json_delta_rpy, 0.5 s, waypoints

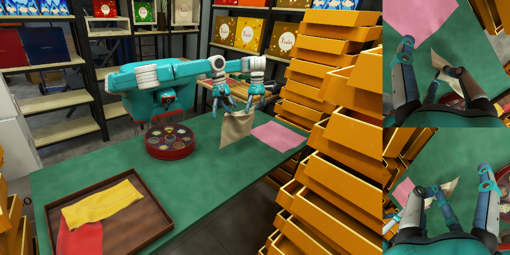R 520 68 230, 34 10 -94, -93 -11 -35, 0, tips 0 -23 125, 76 0 122, 0 -18 115, -78 0 121. L 545 263 207, 20 0 -98, 98 7 20, 0, tips 0 0 122, 75 0 122, 0 -13 122, -75 0 122. Base. Camera 1097 -560 648, -68 52 -52, 59 81 4

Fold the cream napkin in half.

{"right": {"position": {"x": 23.5, "y": -2.3, "z": 32.7}, "rotation": {"roll": 1.4, "pitch": -4.3, "yaw": -1.5}, "thumb": {"thumb_x": 0.0, "thumb_y": 32.4, "thumb_z": -21.1}, "index": {"index_x": 0.1, "index_y": 0.0, "index_z": 0.0}, "middle": {"middle_x": 0.0, "middle_y": -20.6, "middle_z": -23.2}, "ring": {"ring_x": -0.4, "ring_y": 0.0, "ring_z": -0.2}}, "left": {"position": {"x": 25.9, "y": -2.8, "z": 32.1}, "rotation": {"roll": 0.7, "pitch": -4.2, "yaw": -1.7}, "thumb": {"thumb_x": 0.0, "thumb_y": -23.1, "thumb_z": -19.9}, "index": {"index_x": 0.6, "index_y": 0.0, "index_z": -0.2}, "middle": {"middle_x": 0.0, "middle_y": 34.1, "middle_z": -27.5}, "ring": {"ring_x": 0.1, "ring_y": 0.0, "ring_z": 0.1}}, "base": {"forward": 0.2, "left": 0.0, "turn_left": 0.0}}
